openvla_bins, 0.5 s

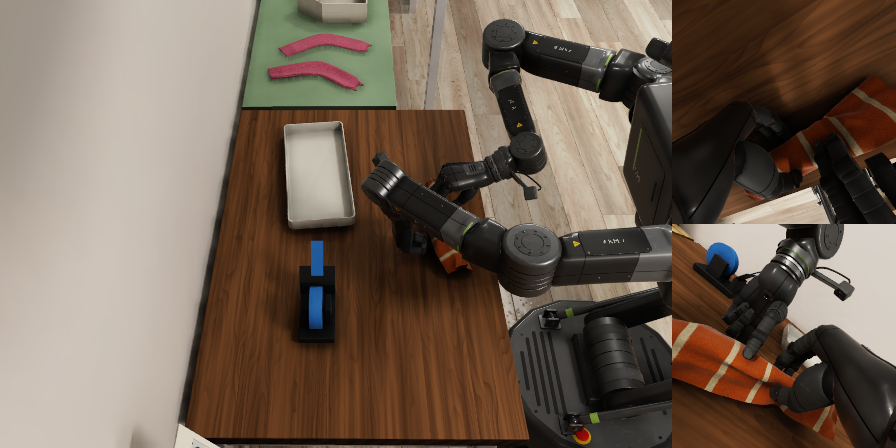R 223 -30 1414, -45 66 60, -88 -21 -43, 11, tips 14 31 125, 24 58 126, 7 57 125, -10 42 57, -22 41 52. L 214 22 1387, 88 20 44, 45 -66 -60, 34, tips 15 -20 125, 23 -70 125, 7 -69 126, -10 -42 57, -21 -41 52. Base. Camera 1078, -1 -68 -74

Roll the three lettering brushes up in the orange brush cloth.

128 128 128 128 128 128 0 128 128 128 128 128 128 128 128 128 128 128 128 128 128 128 129 127 128 128 128 128 134 127 139 129 129 117 129 128 116 128 129 129 134 128 129 132 128 128 128
